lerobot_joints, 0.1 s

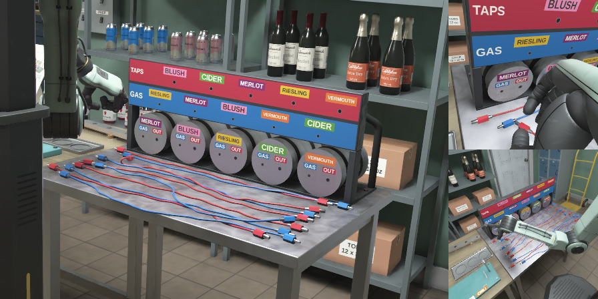R joints -46 11 107 -37 -93 88, 548 308 156, 28 30 -91, 72 -69 0, 13, tips 22 34 129, 23 79 130, 8 52 90, -13 48 79. Torso joints 729. Base. Camera -859 -987 558, 82 51 -25, 54 -84 7
{"j1.pos": -45.8, "j2.pos": 11.0, "j3.pos": 106.8, "j4.pos": -36.6, "j5.pos": -92.7, "j6.pos": 87.5, "grip.pos": 11, "thumb_x.pos": 22.3, "thumb_y.pos": 34.1, "thumb_z.pos": 128.7, "index_x.pos": 23.3, "index_y.pos": 78.9, "index_z.pos": 130.4, "middle_x.pos": 7.8, "middle_y.pos": 52.5, "middle_z.pos": 90.1, "ring_x.pos": -13.2, "ring_y.pos": 48.0, "ring_z.pos": 79.3, "t1.pos": 729.2, "forward.pos": 0.0, "left.pos": 0.0, "turn_left.pos": 0.0}

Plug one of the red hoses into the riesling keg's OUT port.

{"j1.pos": -46.7, "j2.pos": 16.2, "j3.pos": 94.2, "j4.pos": -40.2, "j5.pos": -90.3, "j6.pos": 99.6, "grip.pos": 11, "thumb_x.pos": 22.4, "thumb_y.pos": 33.6, "thumb_z.pos": 128.6, "index_x.pos": 23.3, "index_y.pos": 78.8, "index_z.pos": 130.1, "middle_x.pos": 7.6, "middle_y.pos": 52.2, "middle_z.pos": 89.6, "ring_x.pos": -13.2, "ring_y.pos": 48.1, "ring_z.pos": 79.2, "t1.pos": 729.2, "forward.pos": 0.0, "left.pos": 0.0, "turn_left.pos": 0.0}
